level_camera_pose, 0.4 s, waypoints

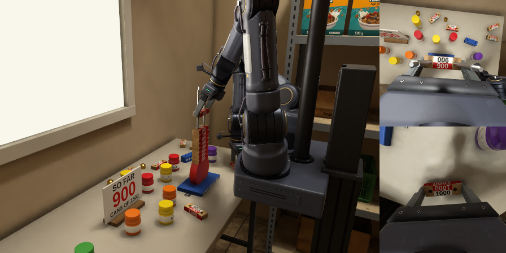R 228 609 1343, 0 100 0, -13 0 99, 89. L 53 302 1178, -40 89 21, 46 0 89, 89. Base. Camera 626, 0 30 95, 100 -1 0
R557652586500600500487500599089 L513575544460589521546500589089 B500500500

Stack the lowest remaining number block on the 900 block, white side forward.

R557652586500600500487500599084 L513587544460589521546500589084
